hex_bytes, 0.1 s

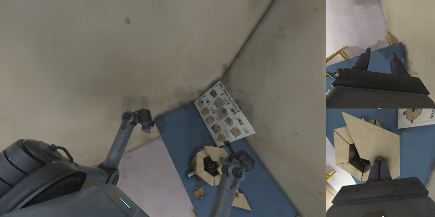R 369 822 22, 0 100 0, 91 0 42, 8. L -99 826 233, 0 100 0, 9 0 100, 57. Base. Camera 1018, 0 91 41, 100 0 0

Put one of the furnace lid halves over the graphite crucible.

7F97EF826800800800FFF80080080080080080065E800800800
